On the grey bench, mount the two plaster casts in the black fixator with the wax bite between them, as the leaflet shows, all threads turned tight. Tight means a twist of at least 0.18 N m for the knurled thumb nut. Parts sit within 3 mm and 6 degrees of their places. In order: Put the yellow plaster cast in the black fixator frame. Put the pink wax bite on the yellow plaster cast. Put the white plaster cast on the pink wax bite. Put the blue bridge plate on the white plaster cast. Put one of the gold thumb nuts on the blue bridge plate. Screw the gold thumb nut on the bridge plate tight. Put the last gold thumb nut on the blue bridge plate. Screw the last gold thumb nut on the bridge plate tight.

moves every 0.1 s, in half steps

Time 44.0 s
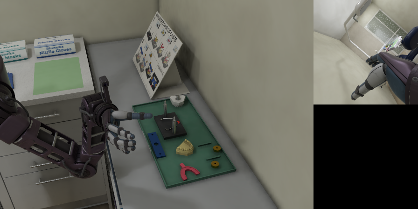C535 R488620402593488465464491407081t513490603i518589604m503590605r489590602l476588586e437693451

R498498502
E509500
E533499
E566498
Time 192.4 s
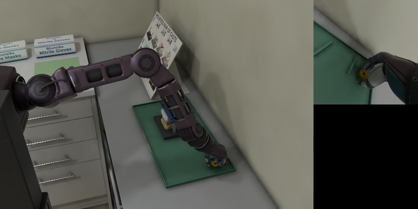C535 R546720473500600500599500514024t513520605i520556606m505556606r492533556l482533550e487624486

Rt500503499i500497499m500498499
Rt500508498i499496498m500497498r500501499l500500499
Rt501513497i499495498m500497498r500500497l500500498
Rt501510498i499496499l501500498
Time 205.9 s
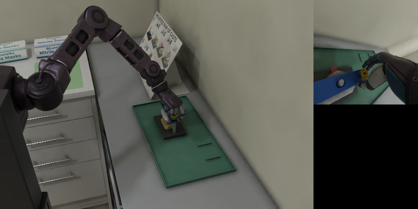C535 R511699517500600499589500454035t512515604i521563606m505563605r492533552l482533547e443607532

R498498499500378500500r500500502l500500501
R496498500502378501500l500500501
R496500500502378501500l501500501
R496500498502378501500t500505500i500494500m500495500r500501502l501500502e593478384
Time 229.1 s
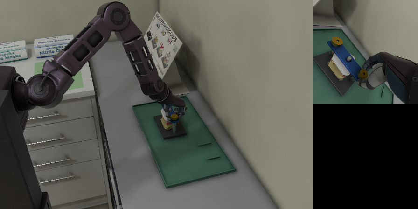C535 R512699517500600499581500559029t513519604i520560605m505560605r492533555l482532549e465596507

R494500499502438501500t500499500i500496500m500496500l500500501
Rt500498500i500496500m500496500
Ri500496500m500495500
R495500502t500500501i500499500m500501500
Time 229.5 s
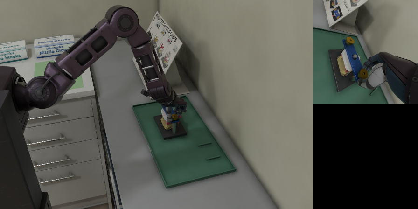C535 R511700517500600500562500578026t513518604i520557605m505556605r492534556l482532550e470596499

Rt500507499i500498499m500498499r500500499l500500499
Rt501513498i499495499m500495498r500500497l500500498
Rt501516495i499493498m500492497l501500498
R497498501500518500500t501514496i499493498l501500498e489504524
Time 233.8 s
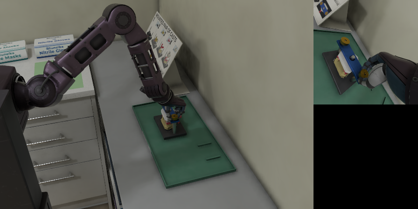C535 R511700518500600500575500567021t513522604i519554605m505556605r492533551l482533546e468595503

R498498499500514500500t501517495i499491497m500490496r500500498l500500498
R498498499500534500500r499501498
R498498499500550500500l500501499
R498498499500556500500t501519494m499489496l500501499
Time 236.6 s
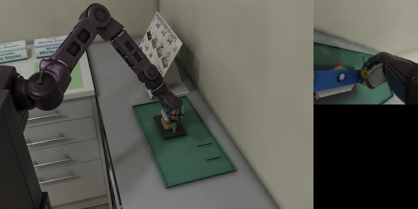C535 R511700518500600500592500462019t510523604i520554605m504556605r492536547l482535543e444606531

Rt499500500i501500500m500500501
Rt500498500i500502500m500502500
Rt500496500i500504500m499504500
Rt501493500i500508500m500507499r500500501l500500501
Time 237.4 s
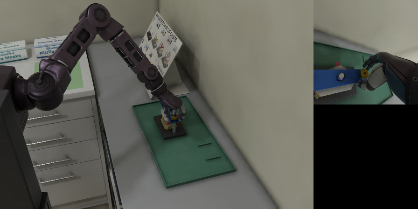C535 R511700518500600500592500462037t512515604i520565605m505564605r492535551l482533546e444606531

Rr500499504l500500501
Ri500499500r500499503l500500501
Rr500500502l500500501
Rl500500501
R498494499l500500501
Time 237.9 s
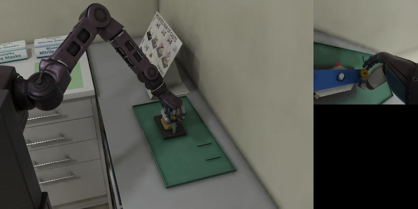C535 R511700518500600500592500462036t512515605i520564605m505564606r492534555l482533548e444606531

R496468498501500498500l500500501
R492442494504502495500l501500502
R479432488513506486500
R469440482519512478500t501495500i500506500m501506500
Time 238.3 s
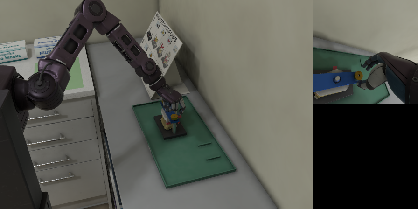C535 R510691517504600503592498460036t512515605i520564605m505564606r492534556l482533550e440599529

R461454480523516473500t501492500i500508500m501508500
R461464480524516471500
R461472480524516471500i500504500e457490507
R461474480522518470500e459498508
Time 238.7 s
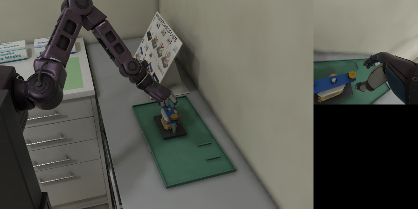C535 R503683514524595518586488450051t513508605i520571605m506571606r492534556l482533550e430594530

R461474480522518470500e456504511
R462474481522518470500e453512516
R462476483521520472500e451518517
R466478483518520473500
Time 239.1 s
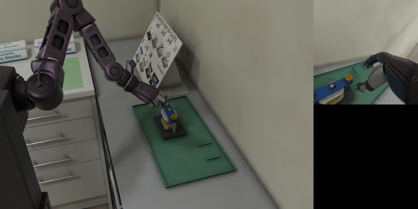C535 R497678510545585527575481437052t513507605i520572605m506572606r492534556l482533550e421596533

R473484488514516478500
R481488489510512483500
R487492494507506490500
hold
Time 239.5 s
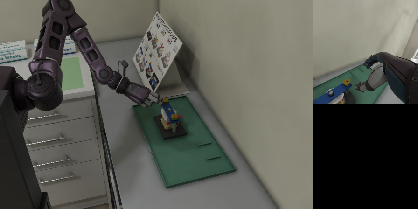C535 R493675508557577529567477429052t513507605i520572605m506572606r492534556l482533550e414600535

hold
hold
hold
hold
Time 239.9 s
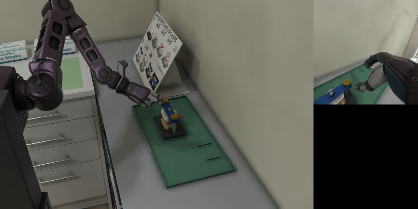C535 R493675508557576530567477429052t513507605i520572605m506572606r492534556l482533550e414599535

hold
hold
hold
hold
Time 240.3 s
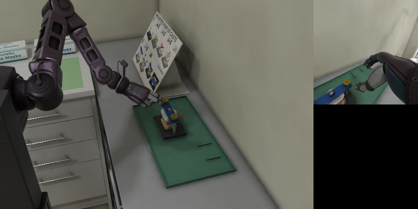C535 R493675508557576530567477429052t513507605i520572605m506572606r492534556l482533550e414599535

done
